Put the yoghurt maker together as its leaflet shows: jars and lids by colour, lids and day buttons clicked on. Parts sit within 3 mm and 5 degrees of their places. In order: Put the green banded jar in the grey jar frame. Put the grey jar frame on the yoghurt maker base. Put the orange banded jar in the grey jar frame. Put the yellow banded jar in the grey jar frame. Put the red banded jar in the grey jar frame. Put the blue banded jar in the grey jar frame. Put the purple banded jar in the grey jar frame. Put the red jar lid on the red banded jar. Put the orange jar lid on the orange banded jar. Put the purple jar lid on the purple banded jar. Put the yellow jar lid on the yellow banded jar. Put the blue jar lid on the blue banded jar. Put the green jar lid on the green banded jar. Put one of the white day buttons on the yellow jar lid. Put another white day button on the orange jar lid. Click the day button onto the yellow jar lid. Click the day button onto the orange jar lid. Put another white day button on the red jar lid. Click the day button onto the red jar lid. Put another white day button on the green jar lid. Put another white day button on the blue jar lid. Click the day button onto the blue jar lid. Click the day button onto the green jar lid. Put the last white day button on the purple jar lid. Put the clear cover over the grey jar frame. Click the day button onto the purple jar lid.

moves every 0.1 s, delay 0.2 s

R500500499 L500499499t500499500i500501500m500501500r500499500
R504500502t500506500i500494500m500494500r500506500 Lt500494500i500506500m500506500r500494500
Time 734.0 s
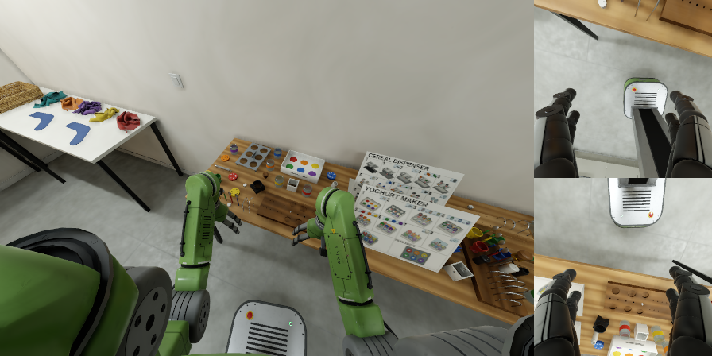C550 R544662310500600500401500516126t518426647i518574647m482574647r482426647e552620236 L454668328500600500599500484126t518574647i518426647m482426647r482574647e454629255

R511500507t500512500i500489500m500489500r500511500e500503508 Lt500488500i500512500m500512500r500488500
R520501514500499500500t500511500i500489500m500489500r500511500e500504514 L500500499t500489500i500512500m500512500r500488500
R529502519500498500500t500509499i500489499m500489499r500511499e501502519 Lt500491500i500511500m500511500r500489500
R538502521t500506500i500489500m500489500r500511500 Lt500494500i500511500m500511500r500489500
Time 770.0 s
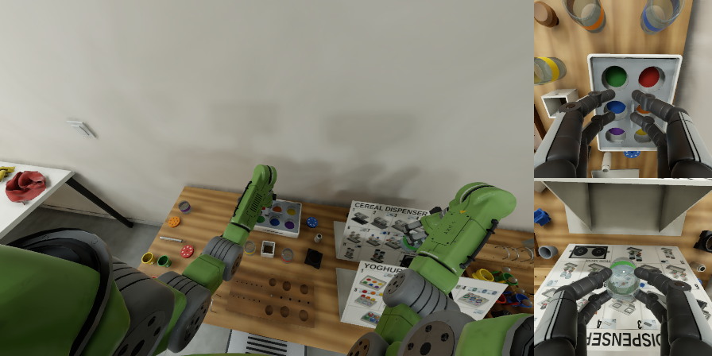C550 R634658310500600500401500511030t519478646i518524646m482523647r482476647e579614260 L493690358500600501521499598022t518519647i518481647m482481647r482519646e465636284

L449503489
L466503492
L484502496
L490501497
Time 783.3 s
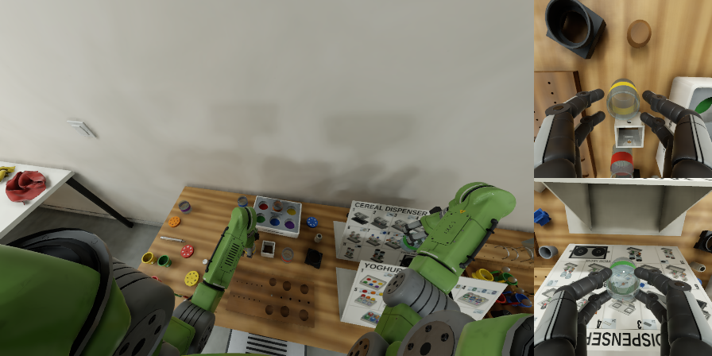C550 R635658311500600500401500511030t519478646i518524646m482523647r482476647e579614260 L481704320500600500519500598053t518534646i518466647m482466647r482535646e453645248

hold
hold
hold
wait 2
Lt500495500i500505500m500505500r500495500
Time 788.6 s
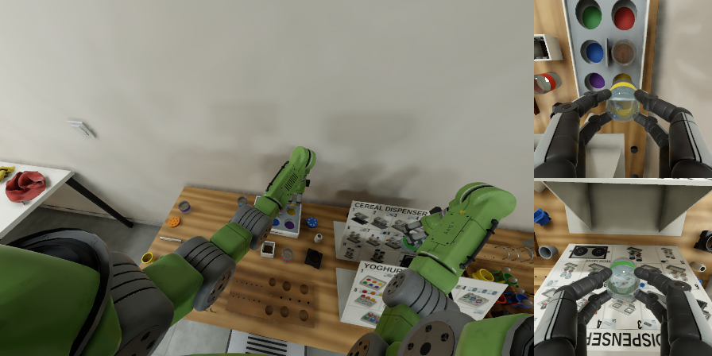C550 R634658310500600500401500511030t519478646i518524646m482523647r482476647e578614259 L533678367500600500520500598031t519523646i518476647m482478647r482523646e489619303

hold
hold
hold
L499506497
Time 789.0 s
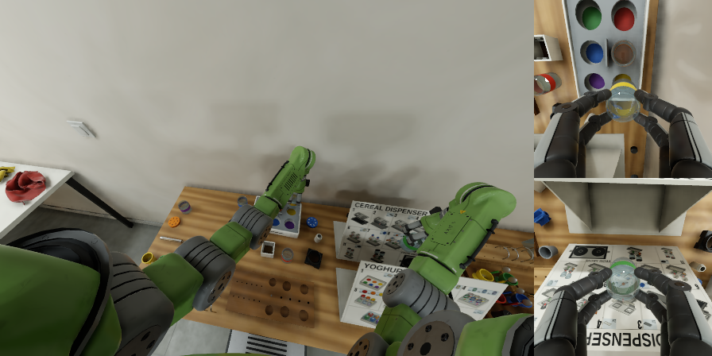C550 R634658310500600500401500511030t519478646i518524646m482523647r482476647e578614259 L532678367500600500520500598031t519523646i518476647m482478647r482523646e489619303

L500515497
L500524497
L500526499t499488496i500519493m500518493r500482493
L499524498t499486495i500522492m500520492r500480492
L499517499t499484494i500524491m500523491r500477491
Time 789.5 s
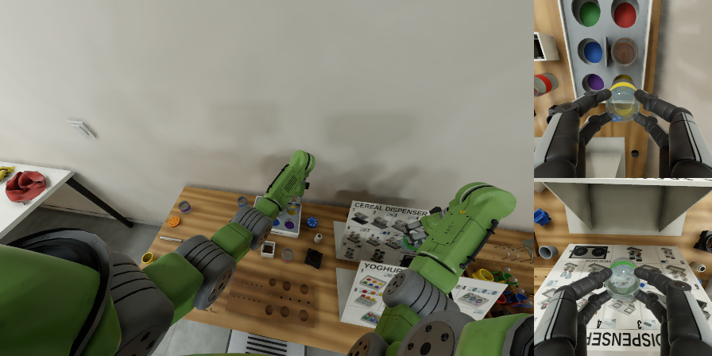C550 R634658310500600500401500511030t519478646i518524646m482523647r482476647e578614259 L533685367500600500520500598031t519523646i518476647m482478647r482523646e489620303

L498513498i500525490m500524490r500476490
L498512499t499486495i500523491m500522491r500478492
L498512499t499489497i500518494m500517494r500483495
L499510499t499488496i500519493m500518493r500482494
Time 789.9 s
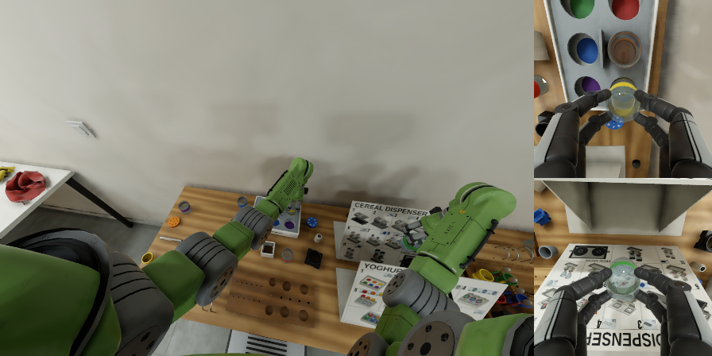C550 R634658310500600500401500511030t519478646i518524646m482523647r482476647e578614259 L533693366500600500520500598030t519522646i518476647m482478647r482523646e489620303

L499508499t499489496i500518494m500517494r500483494
L499505499
L498503499
L498503498
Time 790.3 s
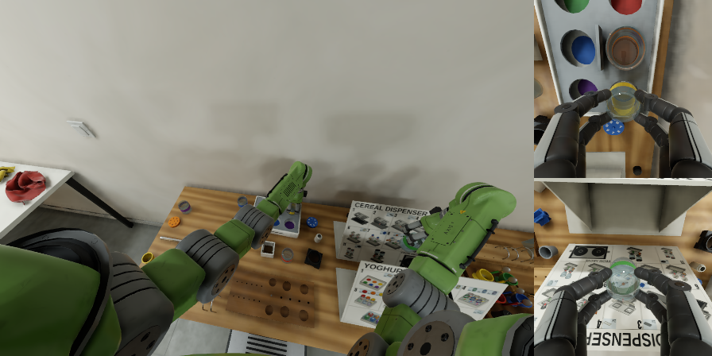C550 R634658310500600500401500511030t519478646i518524646m482523647r482476647e578614259 L533697367500600500520500598031t519523646i518476647m482478647r482523646e490620304

hold
hold
hold
Lt500491498i500514496m500513496r500487496
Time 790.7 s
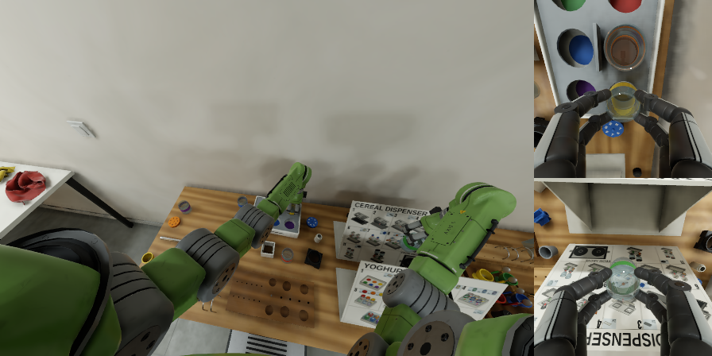C550 R634658310500600500401500511030t519478646i518524646m482523647r482476647e578614259 L533698367500600500520500598031t519523646i518476647m482478647r482523646e490620304

Lt500497499i500505499m500504499r500496499
L499500499500499500500t500501500i500499500m500499500r500501500
Lt500501500i500498500m500498500r500502500
Lt500502500i500497500m500498500r500502500
Lt500502500i500497500m500498500r500503500
Lt499506500i500494500m500493500r500506500
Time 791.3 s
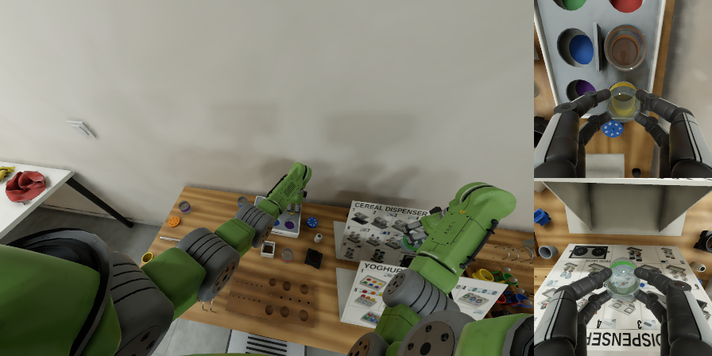C550 R634658310500600500401500511030t519478646i518524646m482523647r482476647e578614259 L533698367500600500519500598035t519525646i518474647m482476647r482525647e490619304

L498498499t499507500
L498494499
L498489498t500502500r500502500
L498484494500501500500
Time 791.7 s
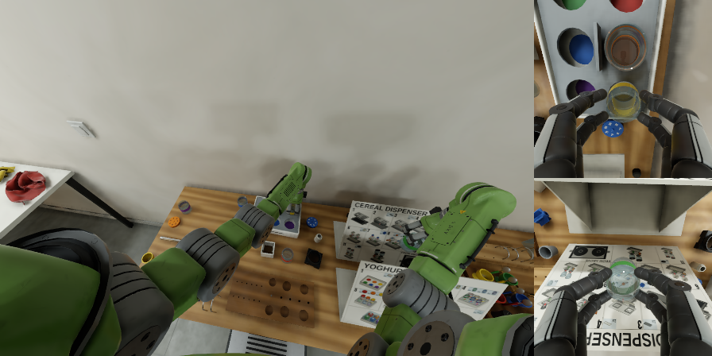C550 R634658310500600500401500511030t519478646i518524646m482523647r482476647e578614259 L533698367500600500519500598047t519532646i518469647m482469647r482531647e490620304

L496482488
L493485475
L490491463
L489495453
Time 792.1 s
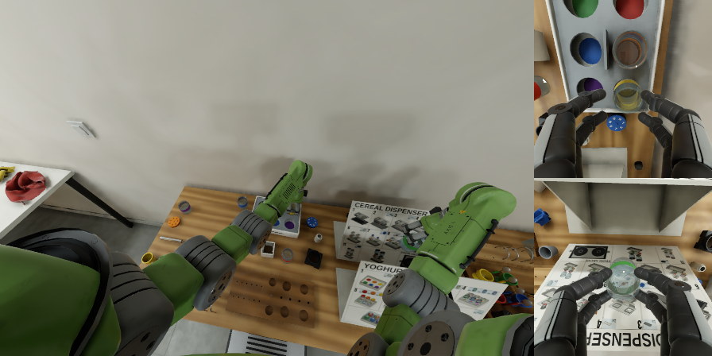C550 R634658310500600500401500511030t519478646i518524646m482523647r482476647e578614259 L532691362500600500520500598048t519532646i518468647m482469647r482531647e487625298

L490498448
L490501446
L491503446
L490505447
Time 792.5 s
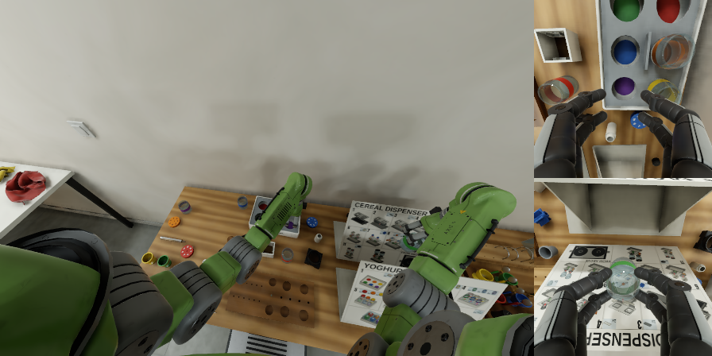C550 R634658310500600500401500511030t519478646i518524646m482523647r482476647e578614260 L528690342500600501520499598048t519532646i518468647m482469647r482531647e479636282

L490505450
L493504467
L496502484
L498501490
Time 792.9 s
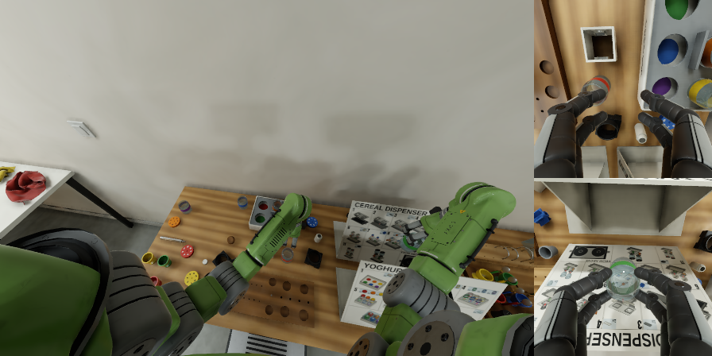C550 R634658310500600500401500511030t519478646i518524646m482523647r482476647e579614260 L525692323500600501520499598048t519532646i518468647m482469647r482531647e471642269

L497501485
L496501476
L494501470
L495500477
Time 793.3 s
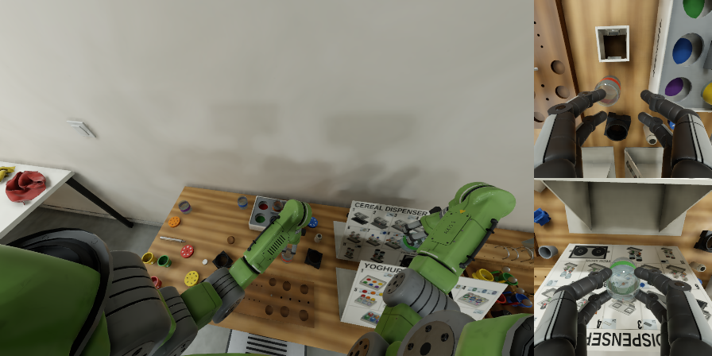C550 R634658310500600500401500511030t519478646i518524646m482523647r482476647e578614260 L524692319500600500520500598048t519532646i518468647m482469647r482531647e470643266

L497500490
hold
hold
hold
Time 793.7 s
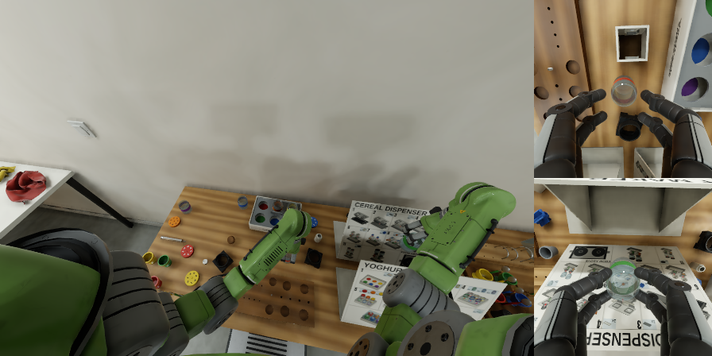C550 R635658311500600500401500511030t519478646i518524646m482523647r482476647e579614260 L523693312500600500520500598048t519532646i518468647m482469647r482531647e466644262

hold
hold
hold
L500505499t500503500i500497500m500496500r500504500
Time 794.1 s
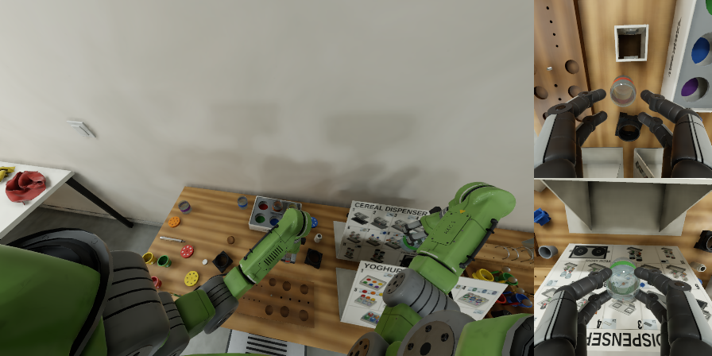C550 R634658310500600500401500511030t519478646i518524646m482523647r482476647e578614260 L523693312500600500520500598048t519532646i518468647m482469647r482531647e466644261

L500511500
L500516501
L499517500
L499517499
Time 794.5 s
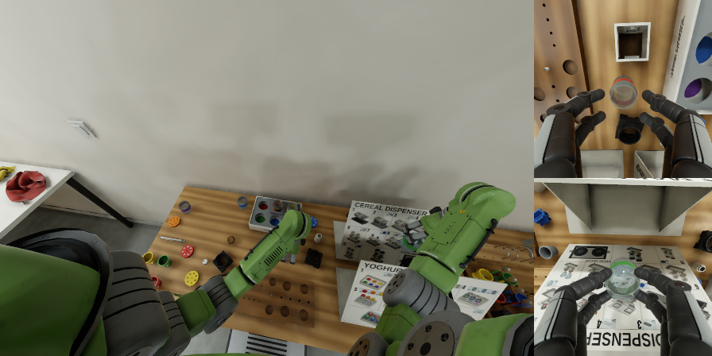C550 R634658311500600500401500511030t519478646i518524646m482523647r482476647e579614260 L524697312500600500520500598052t519534646i518466647m482466647r482534647e466645262

L499515499
L499510499
L498507499
hold
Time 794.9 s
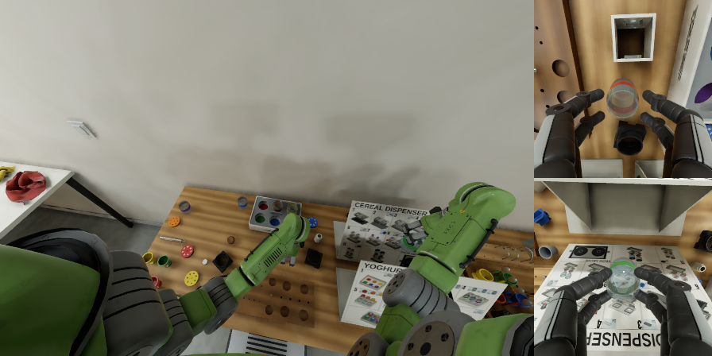C550 R634658310500600500401500511030t519478646i518524646m482523647r482476647e579614260 L524703312500600500520500598053t519534646i518466647m482465647r482535647e466646261

hold
hold
hold
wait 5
L500500500
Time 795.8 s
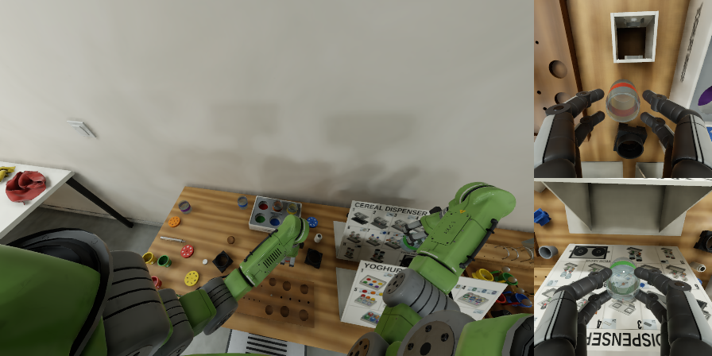C550 R634658310500600500401500511030t519478646i518524646m482523647r482476647e579614260 L523704312500600500520500598053t519534646i518466647m482465647r482535647e466646261

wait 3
Lt500495500i500505500m500505500r500495500
L499499499500499500500
Li500505500m500505500r500495500
Lt500495500i500505500m500505500r500495500
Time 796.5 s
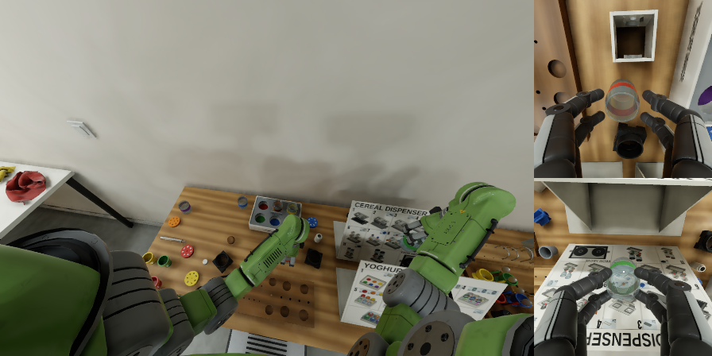C550 R634658310500600500401500511030t519478646i518524646m482523647r482476647e579614260 L524704312500600500520500598052t519534646i518466647m482466647r482534647e466646261

Li500505500m500505500r500495500
Lt500496500i500505500m500505500r500495500
Lt500496500i500505500m500505500r500495500
Lt500496500i500506500m500505500r500495500
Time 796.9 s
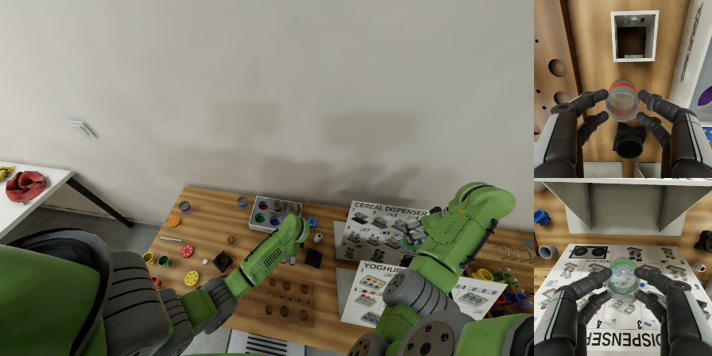C550 R634658310500600500401500511030t519478646i518524646m482523647r482476647e579614260 L524704312500600500519500598039t519527646i518472647m482472647r482528647e466646261

Lt500498500i500501500m500505500r500495500
Lt500499500i500502499m500501500r500499500
L499500499t500493498i500512496m500510497r500490497
L499499499t500488496i500520493m500518494r500482494
L499495499t500487496m500518494r500482494
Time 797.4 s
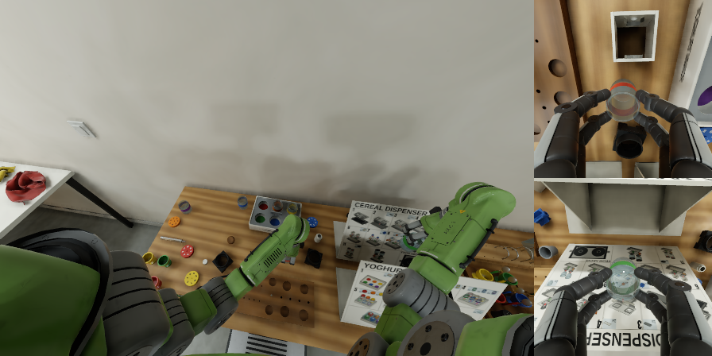C550 R634658310500600500401500511030t519478646i518524646m482523647r482476647e579614260 L524704312500600500519500598033t519524647i518476647m482477647r482524647e466646261

L499490500
L499482500
L498475501
L496467507
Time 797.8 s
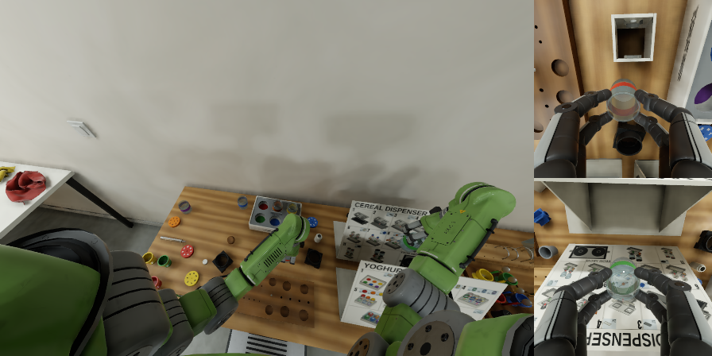C550 R634658310500600500401500511030t519478646i518524646m482523647r482476647e579614260 L524700312500600500519500598031t519523646i518476647m482478647r482523647e466645261

L492463513t499487495i500522492m500519492r500479492
L487463524t499485495i500524491m500521491r500477491e508491515
L483466533t499484494i500527490m500524490r500474490e508490520
L480472541
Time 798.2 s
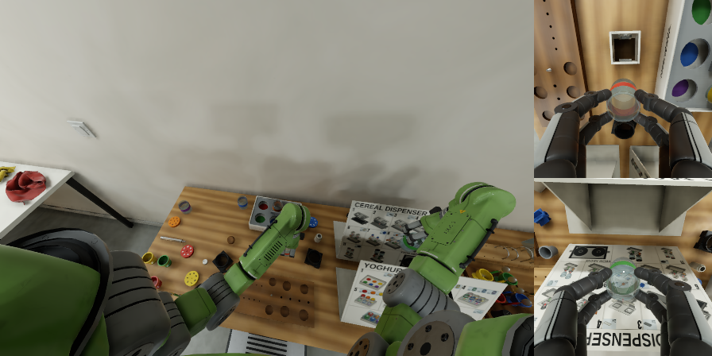C550 R634658311500600500401500511030t519478646i518524646m482523647r482476647e579614260 L521686318500600500519500598031t519523646i518476647m482478647r482523647e468642265

L478478545i500526490r500475490
L477485548t499487496i500523492m500521492r500479492
L478488549501501500500t499488496i500520493m500518493r500481493
L478492549t499486496i500523492m500521492r500479492
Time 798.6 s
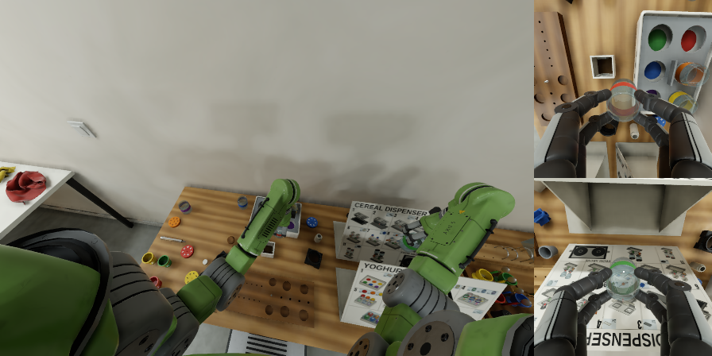C550 R634659310500600500401500511030t519478646i518524646m482523647r482476647e578615260 L512677336500600499519501598031t519523646i518476647m482478647r482523647e471637275

L478495549501500500500t499485494i500525490m500523490r500476490
L479499549t499484494i500526490m500524490r500475490
L481501547
L487501530
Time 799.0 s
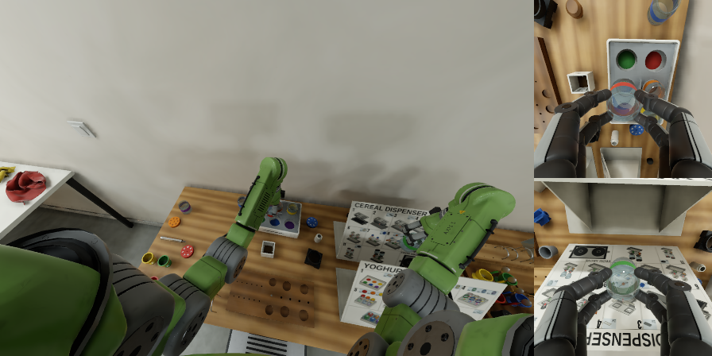C550 R634659310500600500401500511030t519478646i518524646m482523647r482476647e579615260 L504675357500600499520501598031t519523646i518476647m482478647r482523647e472632289

L493500513
L496501506
L494501511t499489497i500519494m500517494r500482494
L489503521
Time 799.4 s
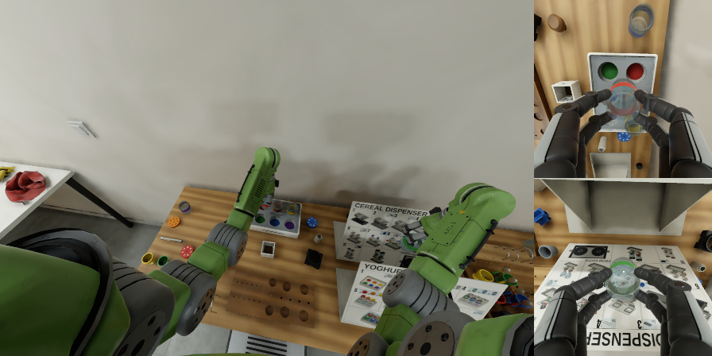C550 R634659310500600500401500511030t519478646i518524646m482523647r482476647e578614259 L500676365500600500520500598031t519523646i518476647m482478647r482523647e472629295

L485505527
L489503520t499487495i500522492m500519492r500480492
Lt499485494i500524491m500522491r500477491
Lt499483494i500526490m500524490r500475490
